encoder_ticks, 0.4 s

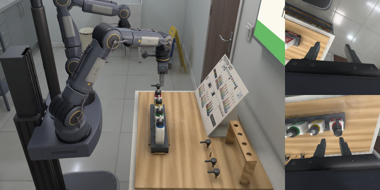R joints -44 49 -16 69 -5 74 40, 493 59 234, 1 0 -100, 11 99 0, 36. L joints -9 -8 -15 109 -22 78 12, 319 330 294, 0 0 -100, -23 97 0, 67. Torso joints 539. Base. Camera 293 -1119 907, 7 84 -53, 100 -9 0
1545,2600,1865,2834,1991,2890,2507,36,1945,1955,1882,3283,1794,2939,2185,67,539,0,0,2048

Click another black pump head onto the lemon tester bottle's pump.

1650,2601,1849,2841,1969,2830,2404,38,1945,1955,1882,3283,1793,2939,2184,67,539,0,0,2048
